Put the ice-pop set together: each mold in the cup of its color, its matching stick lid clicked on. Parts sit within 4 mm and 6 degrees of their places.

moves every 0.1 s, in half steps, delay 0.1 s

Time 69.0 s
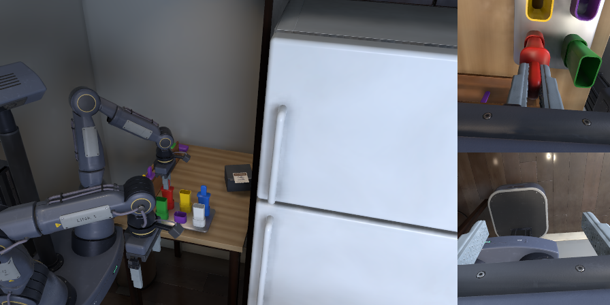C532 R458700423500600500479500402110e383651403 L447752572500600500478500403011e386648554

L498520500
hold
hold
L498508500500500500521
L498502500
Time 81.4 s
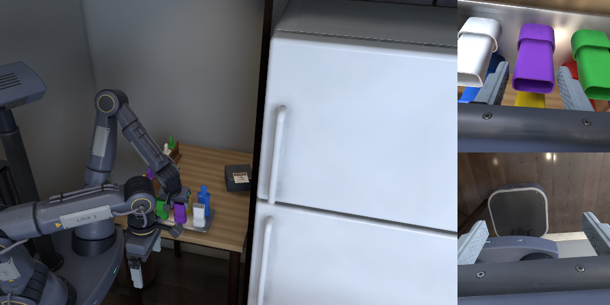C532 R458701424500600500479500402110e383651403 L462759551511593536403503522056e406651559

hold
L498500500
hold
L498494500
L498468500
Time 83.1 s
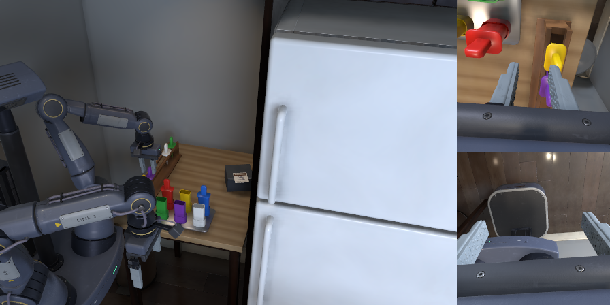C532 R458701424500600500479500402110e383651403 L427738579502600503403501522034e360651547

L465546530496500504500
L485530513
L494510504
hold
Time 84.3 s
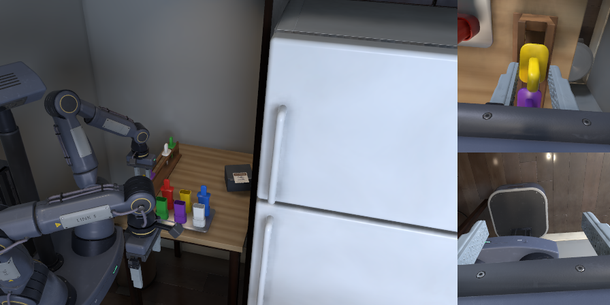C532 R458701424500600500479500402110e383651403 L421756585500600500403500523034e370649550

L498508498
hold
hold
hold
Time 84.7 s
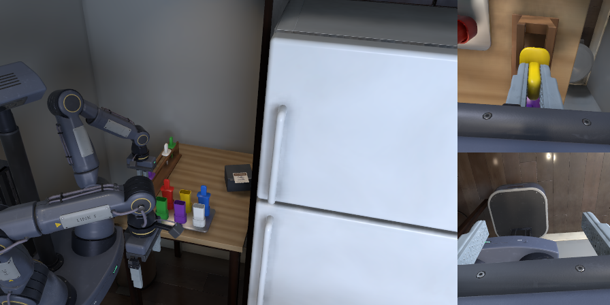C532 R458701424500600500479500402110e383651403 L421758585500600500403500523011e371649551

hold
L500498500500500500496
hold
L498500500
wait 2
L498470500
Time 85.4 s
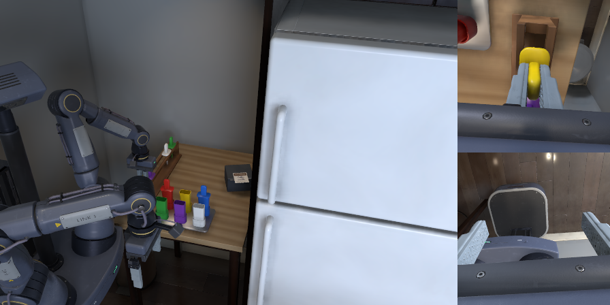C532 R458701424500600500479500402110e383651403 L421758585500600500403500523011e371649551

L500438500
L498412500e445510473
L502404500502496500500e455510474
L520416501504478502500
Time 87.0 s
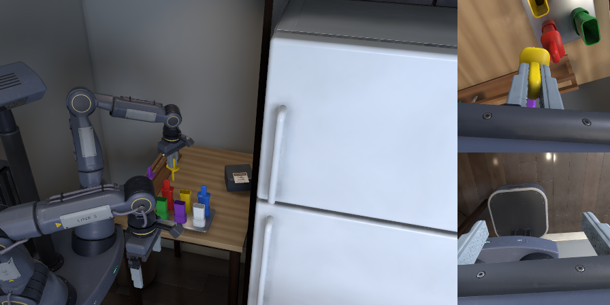C532 R458701424500600500479500402110e383651403 L457729575497600506444503417011e385648554

L548508460494446494500
L540514466494456494500
L527516473494468496500
L513510487496482498500
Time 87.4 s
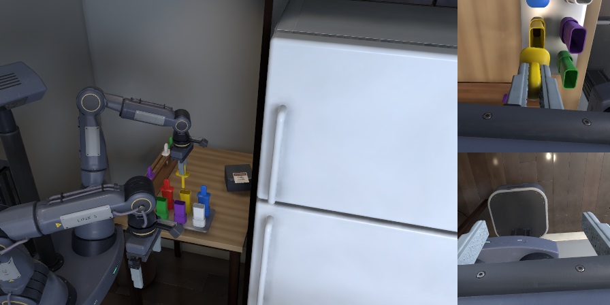C532 R458701424500600500479500402110e383651403 L465731568499600502472501404011e391649556

hold
hold
hold
hold
L496524500
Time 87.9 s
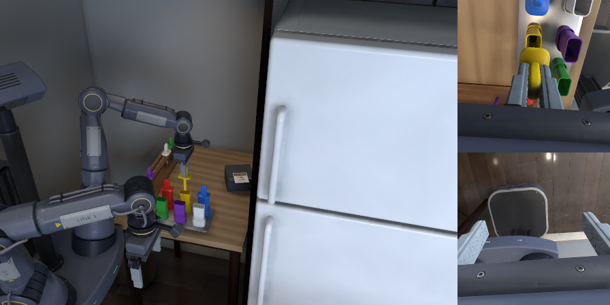C532 R458701424500600500479500402110e383651403 L466732567500600500477500403011e393649557

L496548500
L496566500
L498564500500500498500
L498552500
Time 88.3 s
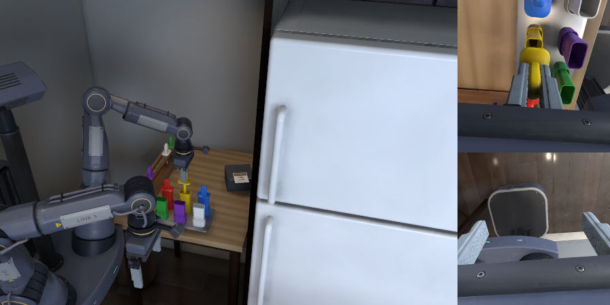C532 R458701424500600500479500402110e383651403 L466743567500600500477500403011e397650559

L498538500
L498528500
L498520500
L498516500
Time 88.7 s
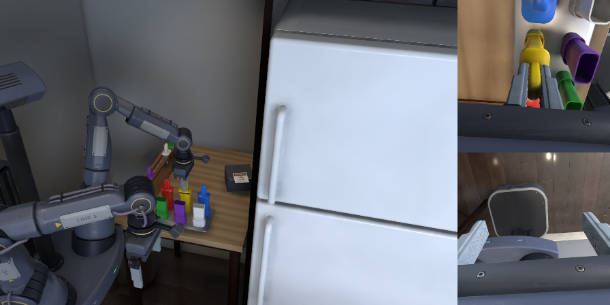C532 R458701424500600500479500402110e383651403 L466751568500600500477500403011e400651560

L498512500
L496512500
L498518500
hold
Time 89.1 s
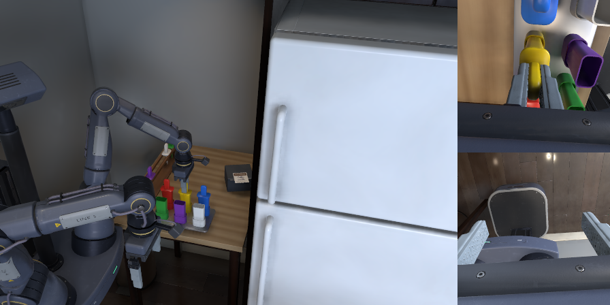C532 R458700423500600500479500402110e383651403 L466752568501600501477501403011e401651560

hold
hold
L496510500500500500520
L496502500
hold
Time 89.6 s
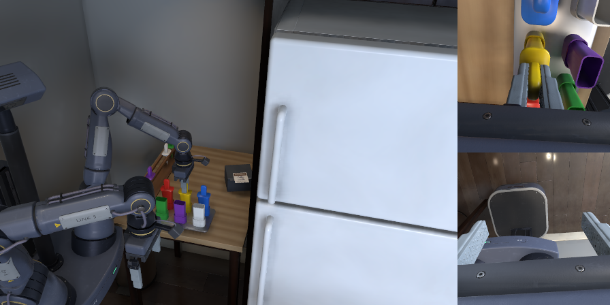C532 R458701423500600500479500402110e383651403 L466752568501600501477501403011e401651560

hold
L498498500
hold
hold
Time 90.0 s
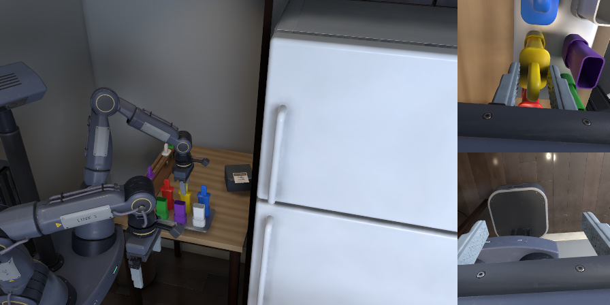C532 R458701424500600500479500402110e383651403 L466753568500600501477501403031e401651560

hold
L498470500
L498442504500498500503
L493428522500486502500
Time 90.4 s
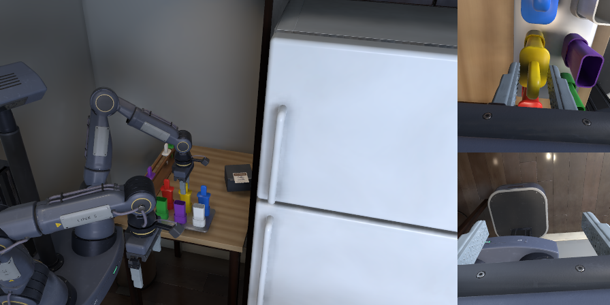C532 R458701424500600500479500402110e383651403 L466750568500600501477501403031e399650560

L488430547500474502500
L480446575500460502500
L473464595502450504500
L471482601502446504500
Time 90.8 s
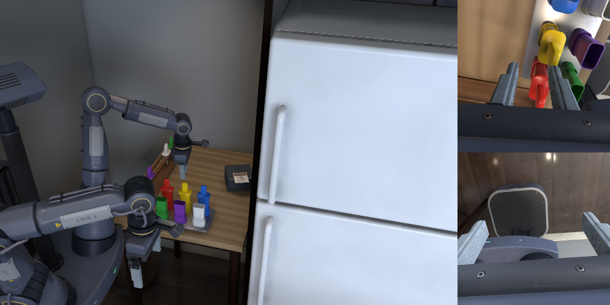C532 R458701424500600500479500402110e383651403 L464737577500600500494500400034e394649557

L469490601502446502500
L467494605500444502500
L463496602500444502500
L463498600502444500500
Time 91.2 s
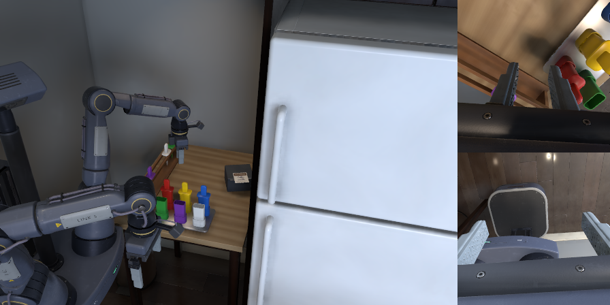C532 R458701424500600500479500402110e383651403 L458734598497600500534501406034e397650559

L461500602502444500500
L459506600502446500500
L457510596502446500500
L453512596502444498500
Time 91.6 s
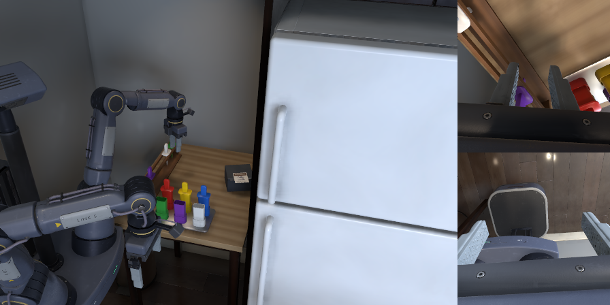C532 R458701424500600500479500402110e383651403 L450734620497600499568502427034e403653564

L451516596502444496500e522528543
L452524590502448496500
L454532582502452498500
L467538559502464498500
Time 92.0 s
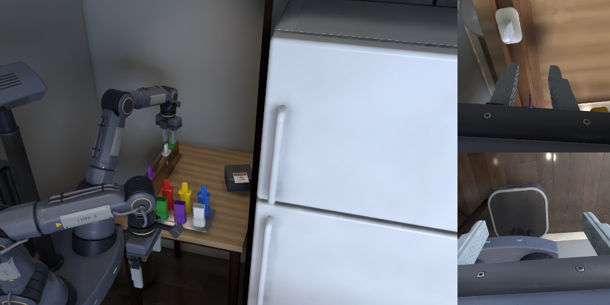C532 R458701424500600500479500402110e383651403 L441738640499600499591501460034e409659573

L478538535504478498500
L487524513504490498500
L494508502
L498498498500500500500
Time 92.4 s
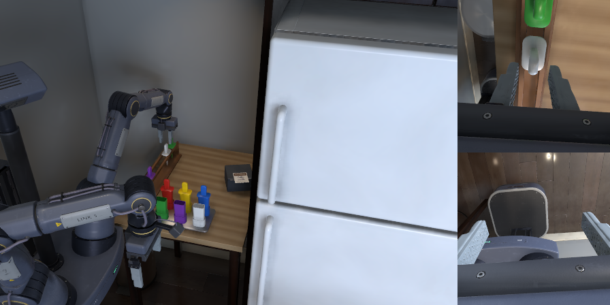C532 R458700424500600500479500402110e383651403 L436746649500600500597500477034e411663578

hold
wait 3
L498496498
hold
hold
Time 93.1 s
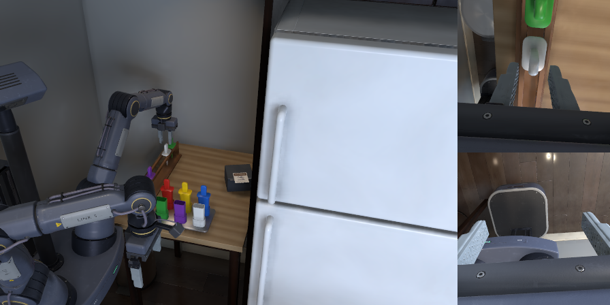C532 R458701424500600500479500402110e383651403 L436746649500600500597500477034e411663578

hold
L498514498
L498530498
L496536498
L498534498
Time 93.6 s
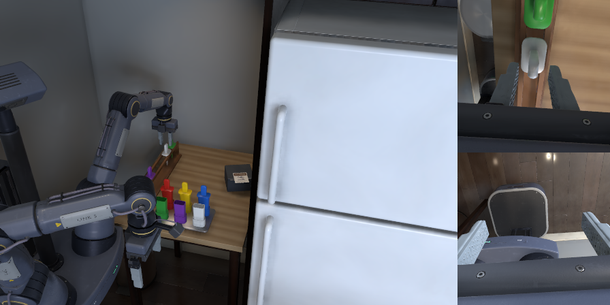C532 R458701424500600500479500402110e383651403 L436749649500600500597500477034e412664579

L498532498
L498530498500500498472
L496518500
L496508498
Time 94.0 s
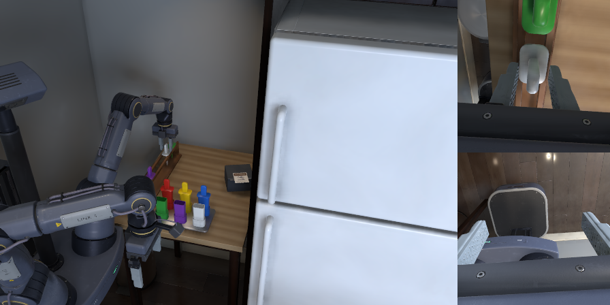C532 R458701424500600500479500402110e383651403 L436756649500600500597500477034e413666581

hold
hold
hold
hold
L498468498
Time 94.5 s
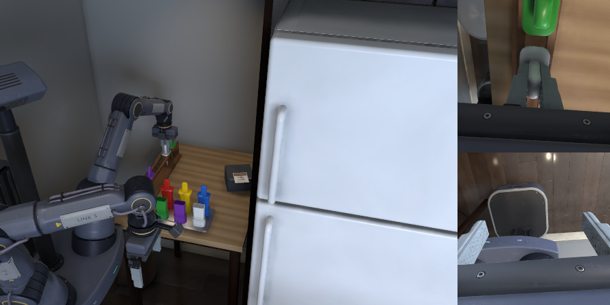C532 R458701424500600500479500402110e383651403 L436757649500600500597500477011e413666581

L498436498
L500406496
L507398488500504500500
L528416461496514500500
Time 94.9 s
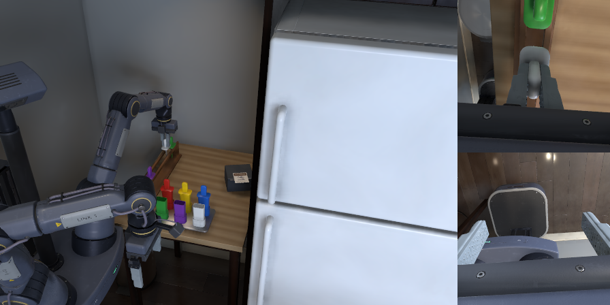C532 R458700424500600500479500402110e383651403 L436743648500600500597500477011e411662576

L549442430494524500500
L562462411492530500500
L560474407492534498500
L559482403492536498500
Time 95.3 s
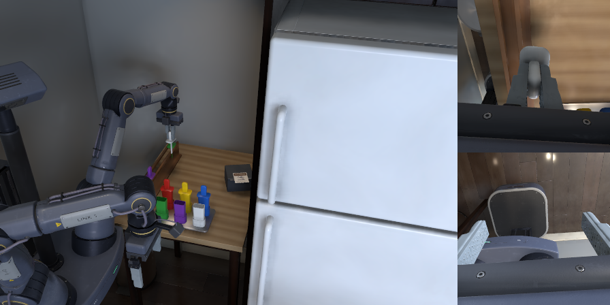C532 R458701424500600500479500402110e383651403 L446732636500600497593499463011e409657571

L557486401494536500500
L555488396496538500500
L549490398496540500500
L545490396496542498500
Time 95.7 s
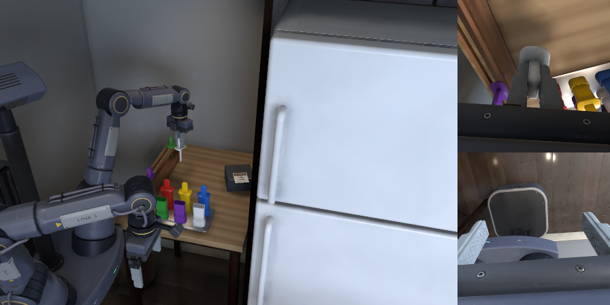C532 R458701424500600500479500402110e383651403 L459729613499600493578496437011e405653564

L545492394496544498500
L541494394498544498500
L537496394500544498500
L535496392502548498500
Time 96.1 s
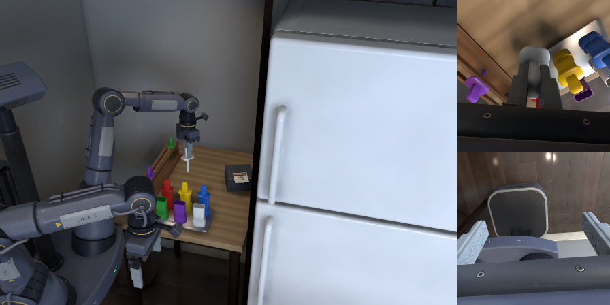C532 R458701424500600500479500402110e383651403 L469728591497600491554494416011e402651561

L533498391502550498500
L529500393502552496500
L527502393504554496500
L525504393506554494500
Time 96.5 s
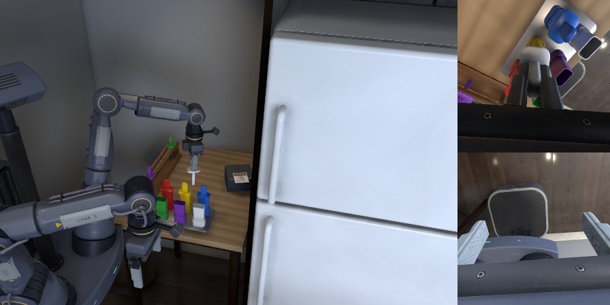C532 R458701424500600500479500402110e383651403 L476728571497600494524495403011e403651560

L521508399506554494500
L516512417504546494500
L511514438504536496500
L506510468502520498500
